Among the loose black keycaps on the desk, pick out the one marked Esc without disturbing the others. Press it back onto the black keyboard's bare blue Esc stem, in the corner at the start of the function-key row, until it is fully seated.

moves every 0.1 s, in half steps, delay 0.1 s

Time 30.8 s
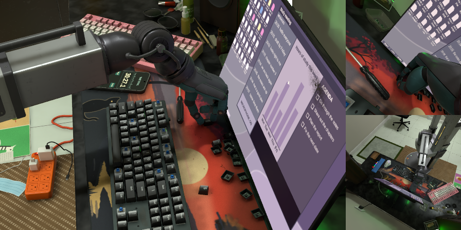C540 R509684465498599489597504524000t515533622i516561622m506536587r491531579l482532570e461633450

Rt500505500i500499500
Rt500506499i500496499
Rt500506499
Rt501504499i501498500m500500499r500500499
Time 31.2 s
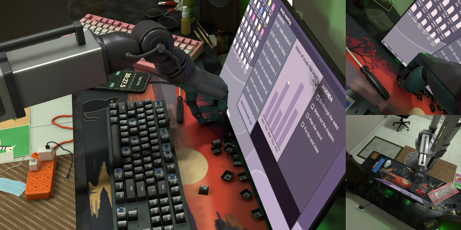C540 R509684465498599489597504524000t514536623i516562622m506536587r491531579l482532570e461633450

Rt501506498i500496500m500499496r500499497l501500498
Rm500498496r500499496l501499497
Rm501498496r500499496l501499496
Ri501496499m501498496r500499496l501500497
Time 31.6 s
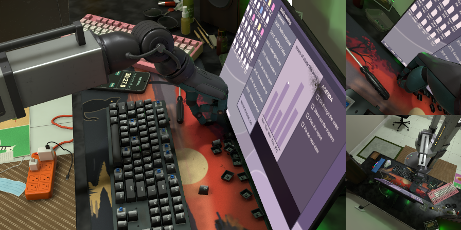C540 R509684465498599489597504524000t515537622i516562622m506535584r491530576l482531568e461633450

Rm500499496r500499496l501500497
Rr500499496
R501502497
R501490497500498500500
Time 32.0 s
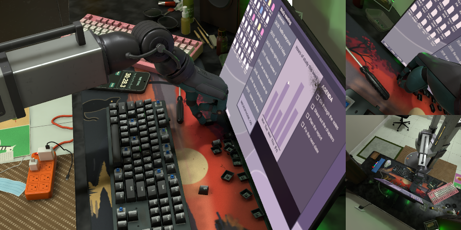C540 R509684465498599489597504524000t515537622i516562622m506534580r492529572l483531564e461633450

R501476497500494500500
R497466499502490499500
R496464501502486499500m500500498r500500498l501500500
R491470504500478500500
